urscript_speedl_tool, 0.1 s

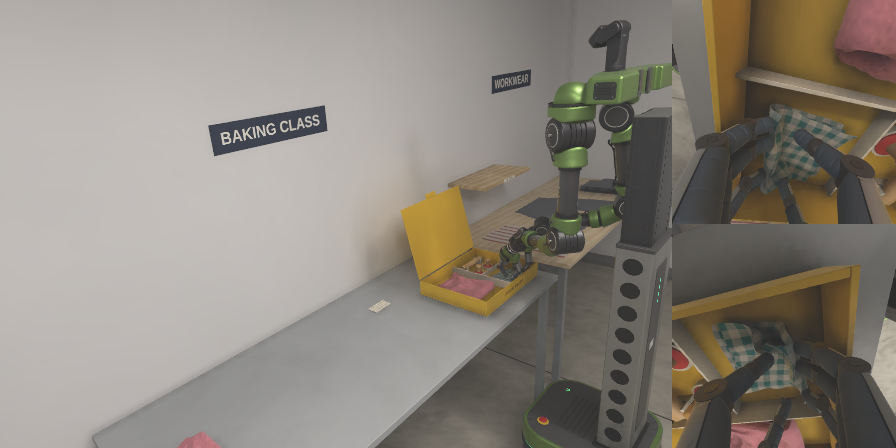R 783 985 1972, -19 98 -8, 58 5 -81, 21, tips 0 -19 146, 12 18 147, -12 18 146. L 717 987 1909, 10 98 17, -78 -3 63, 21, tips 0 20 145, 12 -19 146, -12 -18 146. Base. Camera 1040, -3 32 95, 99 10 0

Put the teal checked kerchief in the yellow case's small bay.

speedl(in_tool([-0.003, 0.002, -0.012, 0.00, 0.00, 0.00]), a=5) # right
rq_move(214) # right
set_thumb([0.000, 0.000, 0.000]) # right
set_index([0.000, 0.000, 0.000]) # right
set_middle([0.000, 0.000, 0.000]) # right
speedl(in_tool([-0.002, -0.001, -0.010, 0.00, 0.00, 0.00]), a=5) # left
rq_move(209) # left
set_thumb([0.000, 0.000, 0.000]) # left
set_index([0.000, 0.000, 0.000]) # left
set_middle([0.000, 0.000, 0.000]) # left
set_base([0.000, 0.000, 0.00])
